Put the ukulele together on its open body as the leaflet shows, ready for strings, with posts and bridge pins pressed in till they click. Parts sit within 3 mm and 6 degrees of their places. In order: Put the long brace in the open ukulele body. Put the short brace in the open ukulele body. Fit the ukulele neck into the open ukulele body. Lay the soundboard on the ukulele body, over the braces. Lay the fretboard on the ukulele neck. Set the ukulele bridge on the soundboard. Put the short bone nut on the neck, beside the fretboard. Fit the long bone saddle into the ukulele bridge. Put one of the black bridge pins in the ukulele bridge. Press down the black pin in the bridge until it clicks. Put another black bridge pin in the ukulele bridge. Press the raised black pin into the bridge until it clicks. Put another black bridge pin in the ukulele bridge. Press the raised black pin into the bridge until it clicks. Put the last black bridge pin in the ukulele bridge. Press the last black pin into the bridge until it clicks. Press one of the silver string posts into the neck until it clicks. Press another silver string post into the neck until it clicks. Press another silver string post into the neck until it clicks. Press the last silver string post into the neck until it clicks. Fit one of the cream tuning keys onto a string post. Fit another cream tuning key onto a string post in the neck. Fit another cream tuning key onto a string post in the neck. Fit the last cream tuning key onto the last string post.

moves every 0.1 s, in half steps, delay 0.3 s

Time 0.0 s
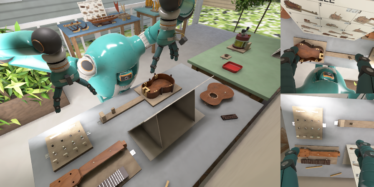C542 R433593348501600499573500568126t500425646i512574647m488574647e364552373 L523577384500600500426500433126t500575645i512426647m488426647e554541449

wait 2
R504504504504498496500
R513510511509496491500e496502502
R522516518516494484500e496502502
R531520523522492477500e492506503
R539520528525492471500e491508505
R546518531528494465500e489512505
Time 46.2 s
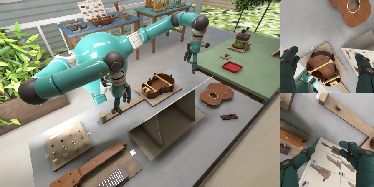C542 R474617356502600501529498596056t500463646i512536647m488536647e404577341 L573611433500600500501500400126t500575645i512426647m488426647e561566507

R438524402498452500500e446512500
R438526402498450500500e450506504
R440530402498448500500
R443538408498448502500
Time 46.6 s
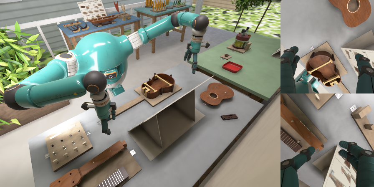C542 R461622334501600501495499600056t500463646i512536647m488536647e389582340 L573611433500600499501499400126t500575645i512426647m488426647e561566507

R446538414498452502500
R456540431498458500500
R468540449498466500500
R480536470498480500500
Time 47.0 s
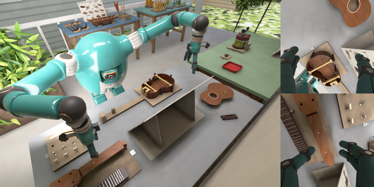C542 R448629313500600501458500591056t500463646i512536647m488536647e380584340 L573611433500600500501500400126t500575645i512426647m488426647e561566507

R492528485500490500500
R497514492
hold
hold
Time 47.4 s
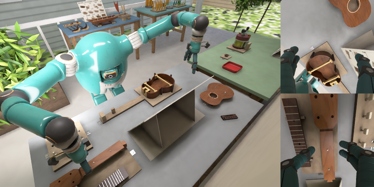C542 R442638303500600500440500580056t500463646i512536647m488536647e378588340 L573611433500600500501500400126t500575645i512426647m488426647e561566507

hold
R498512500
R496524500498502500500
R496526502
R498524502
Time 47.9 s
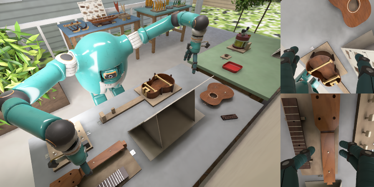C542 R441639303500600500439500580056t500463646i512536647m488536647e378589340 L573611433500600500501500400126t500575645i512426647m488426647e561566507

R500522500
R500518500
R500510500
hold
